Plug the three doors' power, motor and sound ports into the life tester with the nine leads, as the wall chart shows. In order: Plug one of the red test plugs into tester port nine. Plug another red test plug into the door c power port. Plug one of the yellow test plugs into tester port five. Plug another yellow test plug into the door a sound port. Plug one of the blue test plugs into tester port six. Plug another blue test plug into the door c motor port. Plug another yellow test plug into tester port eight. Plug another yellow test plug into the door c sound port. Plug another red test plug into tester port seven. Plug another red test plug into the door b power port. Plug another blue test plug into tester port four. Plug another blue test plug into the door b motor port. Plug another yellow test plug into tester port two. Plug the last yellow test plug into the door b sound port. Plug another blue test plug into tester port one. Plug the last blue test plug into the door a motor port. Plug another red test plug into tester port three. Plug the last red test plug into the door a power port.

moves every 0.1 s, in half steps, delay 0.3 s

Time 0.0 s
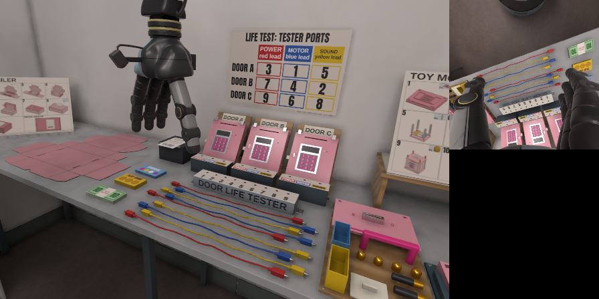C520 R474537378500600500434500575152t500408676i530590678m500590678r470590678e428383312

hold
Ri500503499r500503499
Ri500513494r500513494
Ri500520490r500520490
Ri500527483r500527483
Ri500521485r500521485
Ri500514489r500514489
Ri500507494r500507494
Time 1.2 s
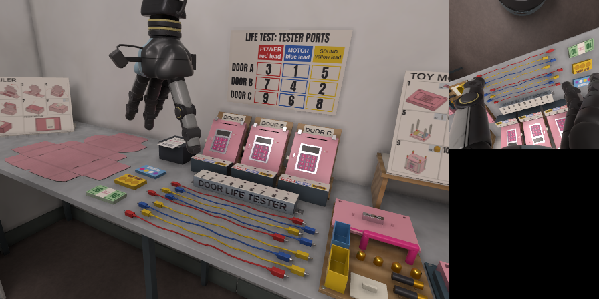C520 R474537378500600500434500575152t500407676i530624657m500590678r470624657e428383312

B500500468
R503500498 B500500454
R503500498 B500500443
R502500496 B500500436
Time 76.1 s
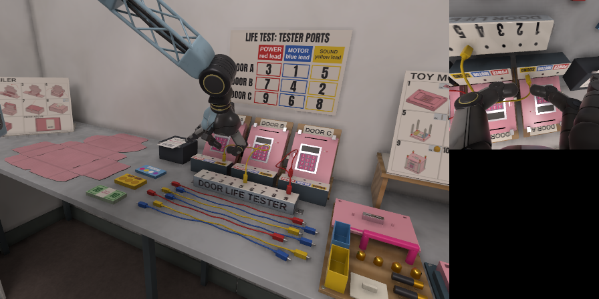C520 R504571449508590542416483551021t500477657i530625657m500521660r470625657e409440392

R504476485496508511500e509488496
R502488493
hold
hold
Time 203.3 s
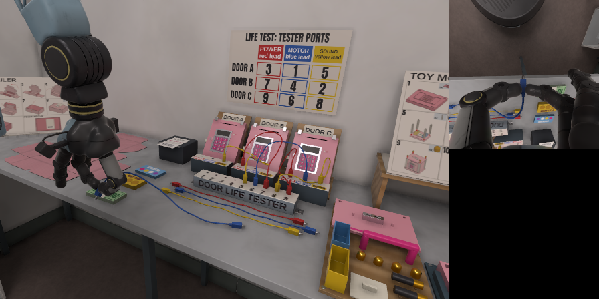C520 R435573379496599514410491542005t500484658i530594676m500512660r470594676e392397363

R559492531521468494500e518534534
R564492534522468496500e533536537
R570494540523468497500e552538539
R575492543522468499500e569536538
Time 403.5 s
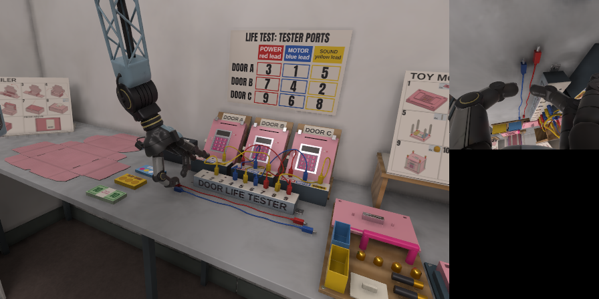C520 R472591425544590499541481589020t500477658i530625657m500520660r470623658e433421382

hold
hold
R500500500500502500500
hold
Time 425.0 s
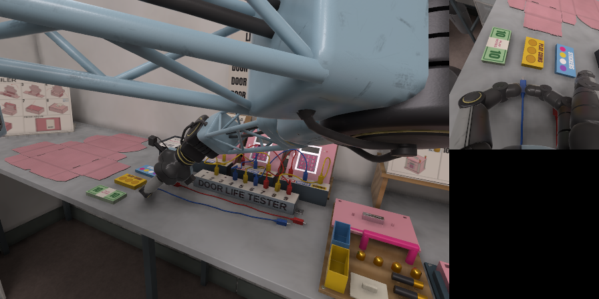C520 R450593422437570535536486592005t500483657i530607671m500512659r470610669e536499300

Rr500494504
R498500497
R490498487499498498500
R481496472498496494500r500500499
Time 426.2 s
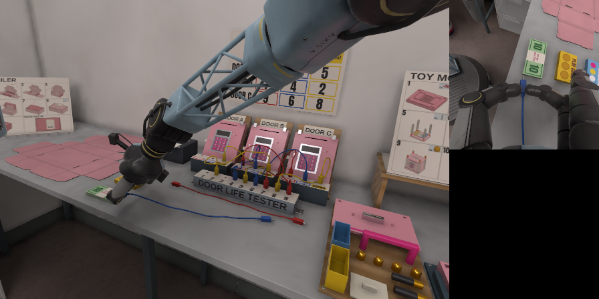C520 R433589398447582523522487597005t500483657i530603674m500512660r470597676e534468308

R448484419494480469500t500515491m500477485e449426569
R455482424496478468500t500516490m500476484e452448566
R463482435496478468500e449458569
R473486448497478467500e444462575
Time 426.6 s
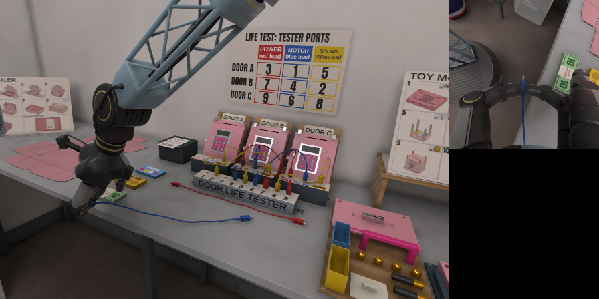C520 R421585379462591513507488599005t500483657i530603674m500512660r470595676e524447323

R483486465499476466500e438460577
R494484479500476467500
R507486492502478466500
R516488505505478466500
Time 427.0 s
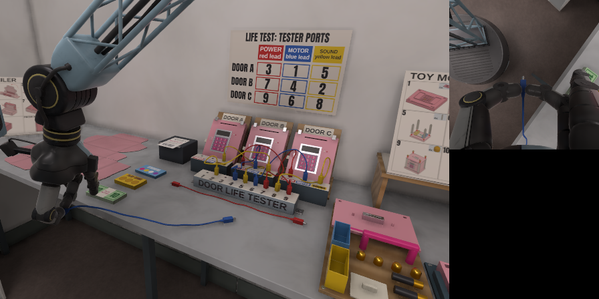C520 R416582367483598508488490599005t500484658i530603674m500512660r470595676e513439337

R527490519506476468500
R537490532506476468500e445468540
R548490544509478468500e453472531
R557492555511478469500e460474523
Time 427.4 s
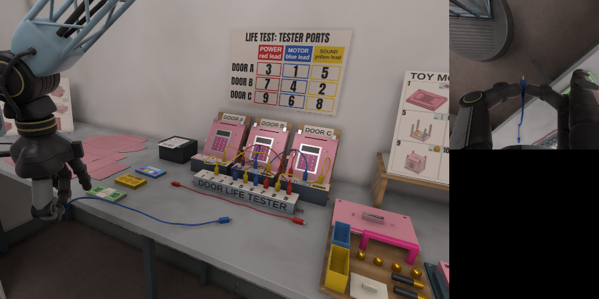C520 R419579368504599510469492595005t500484658i530603674m500512660r470595676e499430349

R562492566511478472500e466478515
R568494574511480472500e480484510
R571494577512482476500
R572496578513484478500
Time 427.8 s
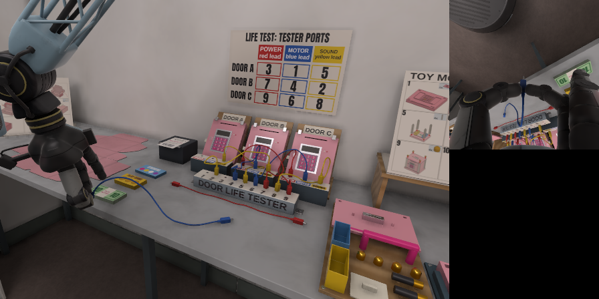C520 R432578379523595520452494588005t500484658i530603674m500512660r470595676e491424353

R574496577513484480500e497498500
R572496578513484480500e506504498
R573498580512486483500e509506496
R573498580514486485500e509510496
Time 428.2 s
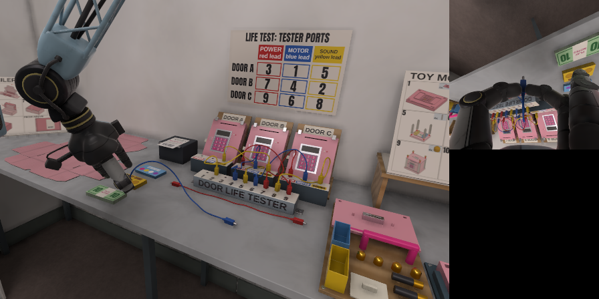C520 R447577396535589531440495580005t500484658i530603674m500512660r470595676e489422354

R572498581512486486500e514512495
R572498578512488486500e515516496
R572500578512488489500e516516495
R572500581512488489500e518520497
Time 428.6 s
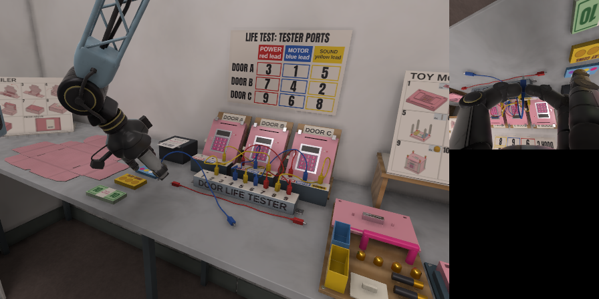C520 R463576413541581542432497573005t500484658i530603674m500512660r470595676e491423353

R572500581512488489500e519524498
R570502580512490489500e522528499
R562510568511492492500
R550520553508492494500
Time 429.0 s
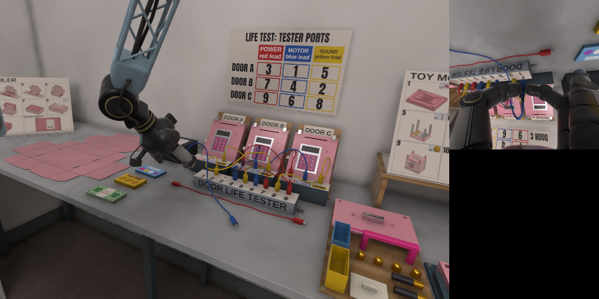C520 R478576431544574551426498567005t500484658i530603674m500512660r470595676e494426352

R531524531505494496500
R515522516
R505514504t500514492m500477486r500499500
R503506500t500511494i500504498m500482489r500497501
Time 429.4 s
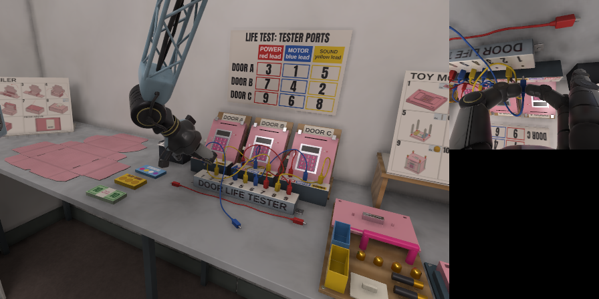C520 R489579442544569557422498562005t500484658i530603674m500512660r470595676e497432353

Rt500507496i500503498m500487493r500496501
Ri500503498r500498501
Ri500502498r500501500
Ri500499500
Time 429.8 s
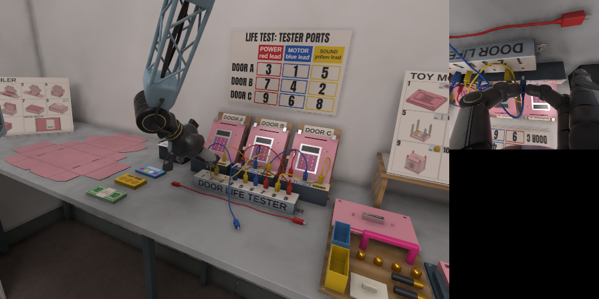C520 R489581443544569558422498562005t500484658i530605672m500512660r470592677e498434354

R500502500502500499500
R500510500504500499500i500495503r500501499
R500518497507498500500e520532497
R500524497507498500500e523536497
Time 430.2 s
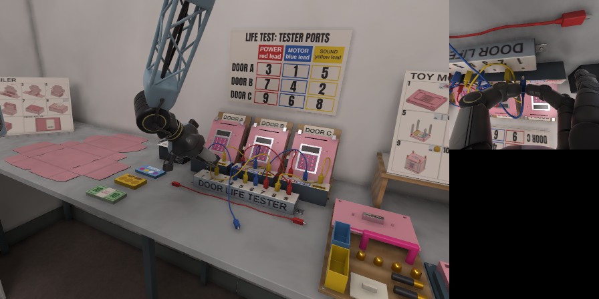C520 R489581443544568558422498562005t500483658i530604672m500512660r470594677e498435354

R500524497t500508496m500486493e516532501
R499518498503500500500m500487493
R500512500
Rt500509495m500485491
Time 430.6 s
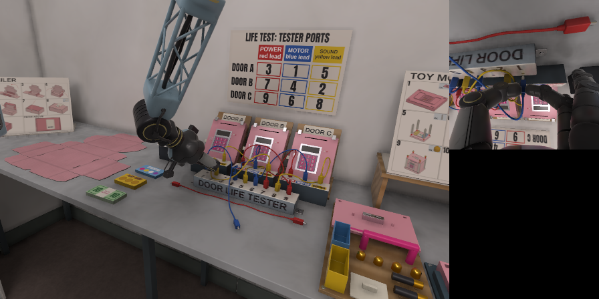C520 R489585443544566561421496561005t500483658i530600674m500512660r470594676e501441354

Rt500511494m500482490
Rt500512493m500480488
Rt500514492m500478486
Rt500515491m500476484
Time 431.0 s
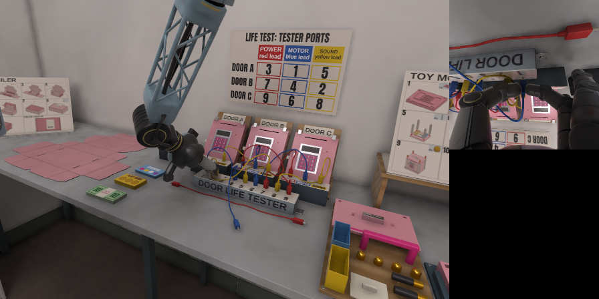C520 R489586443544565562421495562005t500483658i530600674m500512660r470594676e502443354

Rt500516491m500475484
R500508503500508500500
R498514504500522500500
R498516507500530500500
R498516507498532501500
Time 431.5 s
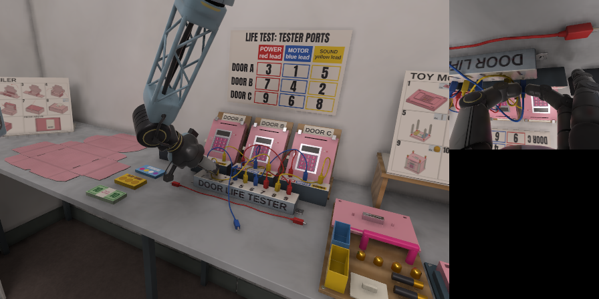C520 R490586443545565561423495563005t500484658i530600675m500512660r470594676e501443355

R498516504498516501500e489518518
R501510502500492500500e512510493
R502512499500474500500
R503512498500468500500
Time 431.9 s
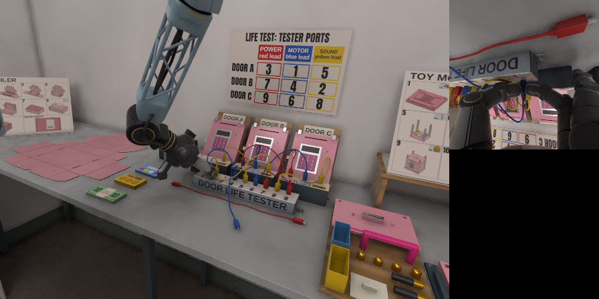C520 R489588443556565551435495576005t500483658i530600675m500511660r470594676e497446361

R502514499500474500500
hold
R499510498
R499508498498498501500
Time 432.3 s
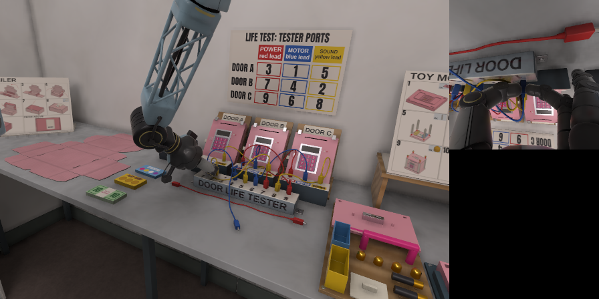C520 R490588443546565561422496563005t500484658i530600675m500512660r470594676e501444356

R499506498
hold
hold
R500502500
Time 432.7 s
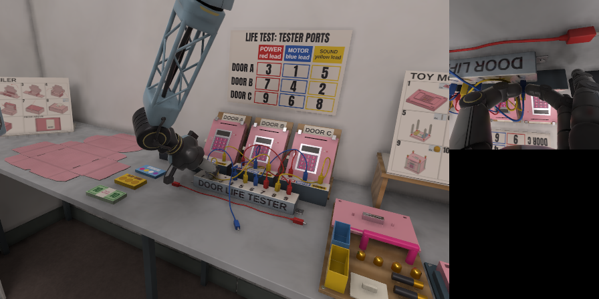C520 R490588443545565562421496562005t500484658i530600675m500512660r470594676e501444355

R500496500
hold
Rt500515491
Rt500516490
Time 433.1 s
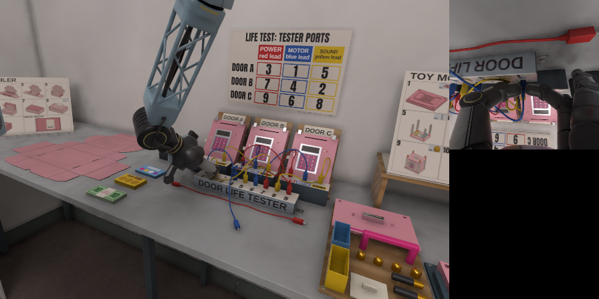C520 R490588443544565561421496562004t500484658i530600675m500511660r470594676e501443355

Rt500517489m500474482
Rt500517490m500475483
Rt500511493i500506496m500482488r500508496
R500500500t500501498i500513492m500497496r500520489
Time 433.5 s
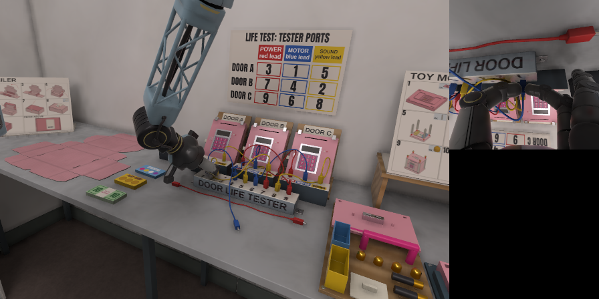C520 R490588443544565561421496562004t500484658i530600675m500511661r470594676e501443355

Rt500494500i500521485m500508499r500524486
Rt500493501i500518486m500510500r500520487
Rt500493501i500511491m500510501r500513490
Rt500496500i500506495m500505501
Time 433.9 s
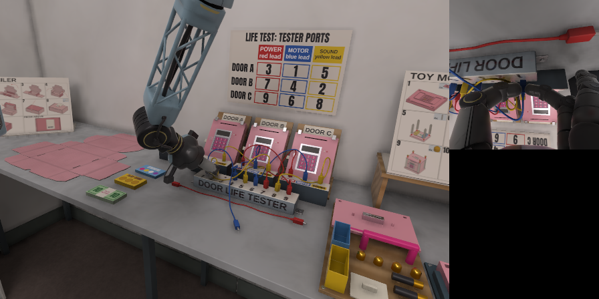C520 R490588443544565561421496561007t500482658i530613667m500513659r470612667e501443355

R497496492t500498499m500501500
R493488488e504488489
R487476477498498501500e504476482
R484468469495498504500t500501501m500499500
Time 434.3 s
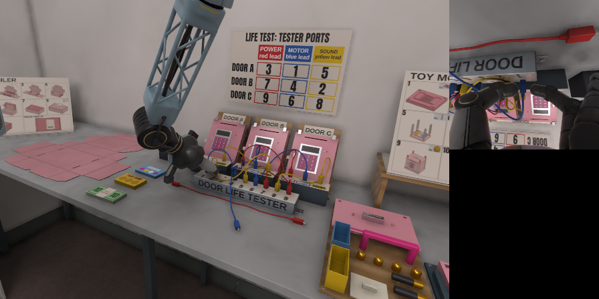C520 R489587442544565561421496561021t500477658i530625657m500521660r470624657e501443355

R491470464490494507500
R501484462484488512500t500501500
R515496464478484517500
R522502466473482521500
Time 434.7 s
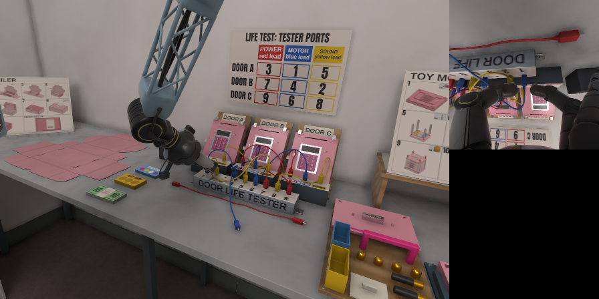C520 R486582437541569560420496560020t500477658i530625657m500521660r470625657e501435351

R524502469471482522500
R523504467470480520500
R521504469470480517500
R521504471470482517500e419446539
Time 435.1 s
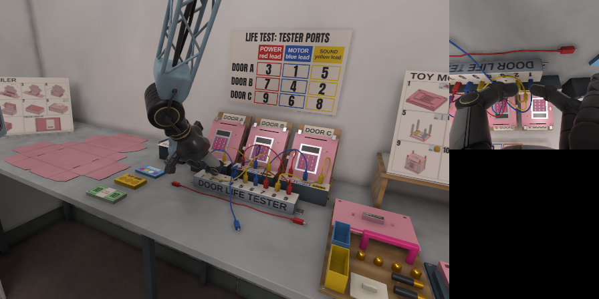C520 R490582429524583551414494550020t500477658i530625657m500520660r470625657e500423343

R519502478474486515500e405456557
R515500484478488511500
R512500486482490509500
R514502485480490507500e407494563
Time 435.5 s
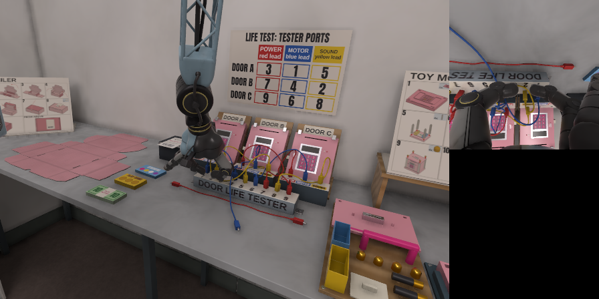C520 R494583422508593536408492539020t500477658i530625657m500520660r470625657e486413349

R517504480474486509500e410508566
R519506473468482511500
R521506471466480511500
R523508470466480508500
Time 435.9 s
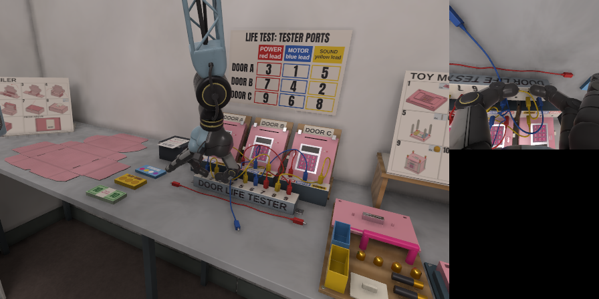C520 R496584418498597523406491532020t500477658i530625657m500520660r470625657e470411361

R523510470465480507500
R523508470465480507500
R521508471464478505500
R520510470464478505500e474560545
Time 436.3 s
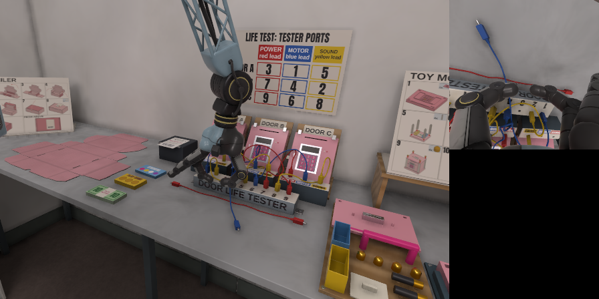C520 R501585411489599498402490519020t500477658i530625657m500520660r470625657e460418372

R519510473465480504500e475562544
R521510471464480502500
R520510470466478501500
R520512470466478501500
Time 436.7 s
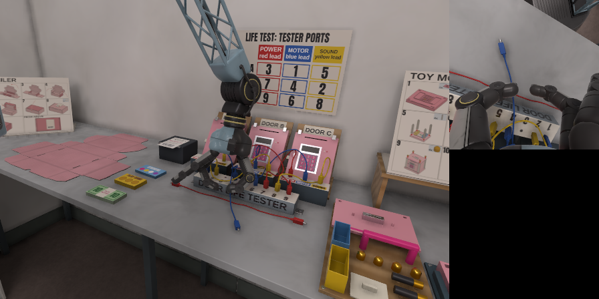C520 R505587404487595472401489507020t500477658i530625657m500520660r470625657e455430380

R518512471464478499500
R517512470466480498500
R517514472468480497500e475570529
R515516474470480497500e473570528
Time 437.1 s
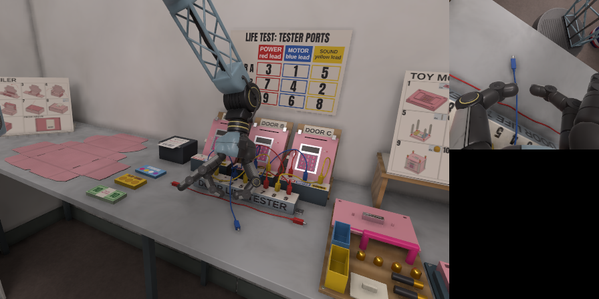C520 R509588397492585448401487494020t500477658i530625657m500520660r470625657e452443387

R510516480478486497500
R506512488485490496500
R504506492
hold
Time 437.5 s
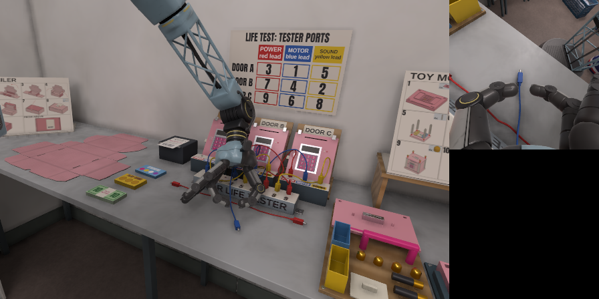C520 R512591392501573431402486484020t500477658i530625657m500520660r470625657e448455392

hold
R500500497
R503510490
R505518484500502500500
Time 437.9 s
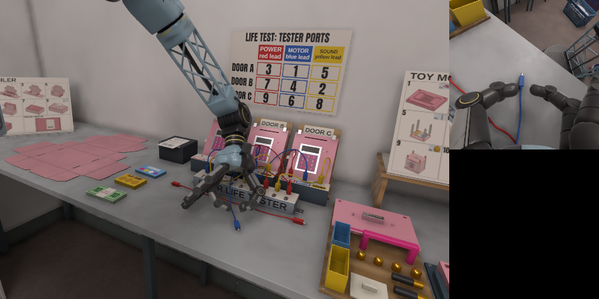C520 R513592391503570429403486482020t500477658i530625657m500520660r470625657e447457392

R506526478500504500500
R507530480
R503526488
R499516496
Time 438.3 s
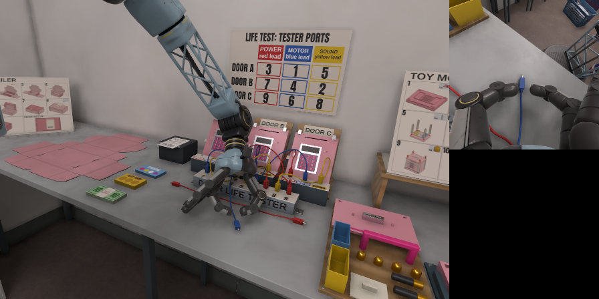C520 R514595388503570429402487483020t500477658i530625657m500520660r470625657e449459392

hold
hold
R496502501t500501501m500498500
R494502502498500501500t500504501m500495500
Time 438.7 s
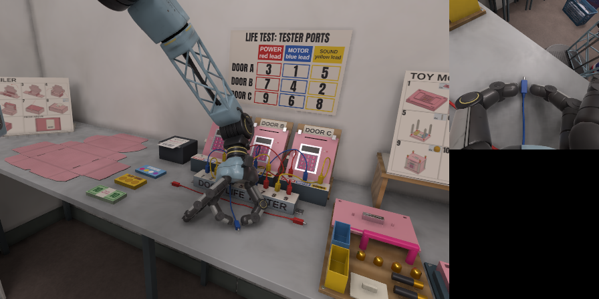C520 R514599386502570429402487484019t500478657i530625657m500520660r470625657e450462392

Rm500495500
R497504500498500501500t500504500m500495500
Rt500503500m500495500
Rt500503501m500495500
Rt500500499i500499501m500496497
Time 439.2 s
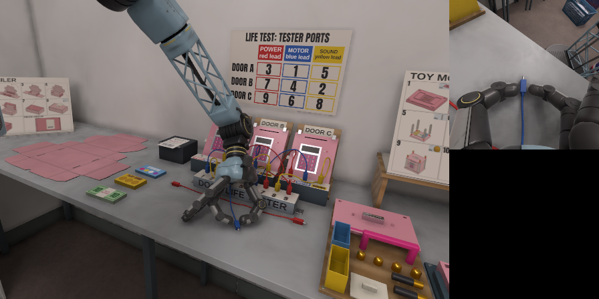C520 R514599386502570428402487484012t500481658i530625657m500516660r470625657e450462393

R499500498t500506496i500496504m500487492r500497503
R499488498t500512493i500493506m500479486r500493506
R503474500t500512493i500491507r500491508e494484499
R506464501t500511495i500489508m500485492r500492506e492478499
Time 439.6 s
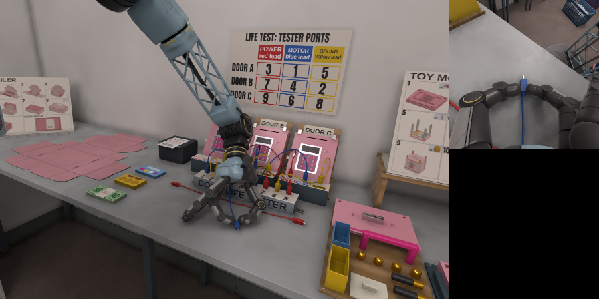C520 R514599386502570428402487484008t500482657i530625657m500513660r470625657e450462393

R506466501t500507497i500492506m500490496r500492506
R503480500i500497502r500492506
Rm500490495
R499498498
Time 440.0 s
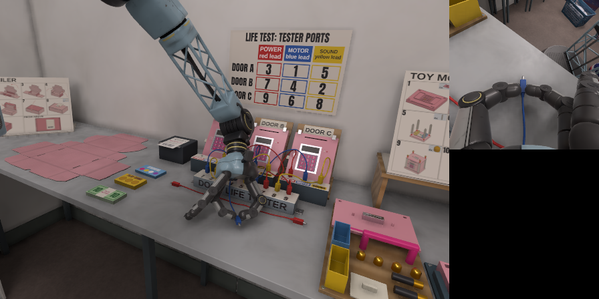C520 R514594386502570428402486484005t500483657i530611668m500512659r470616665e449459392

Ri500499501
R502496499
R502484499504500499500
R504466499510500500500i500501500
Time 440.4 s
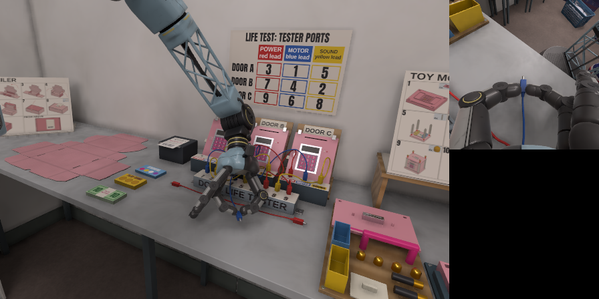C520 R514592386502570428402486484006t500483657i530608670m500512660r470607671e449457392

R509438498518498501500t500507496m500488494e488422481
R510416500524498505500m500490494e489396468
R508404507528496504500t500508496m500487493e498378454
R508400511529496505500m500488494e503378445
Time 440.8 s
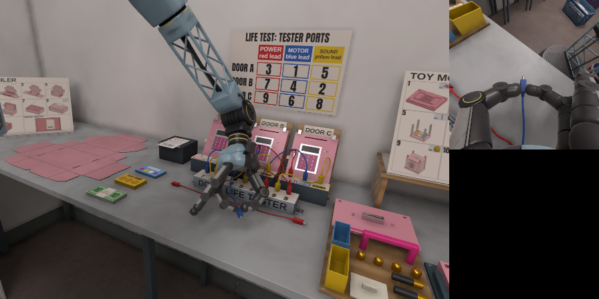C520 R515587386502573432402487483006t500483657i530607671m500512660r470607671e448447390

R507400520529498505500t500509495m500487492e503382438
R502398529532498506500t500508495m500488493e505388431
R496400538532496506500m500487492e503396428
R493402543530496507500m500488494e503408428
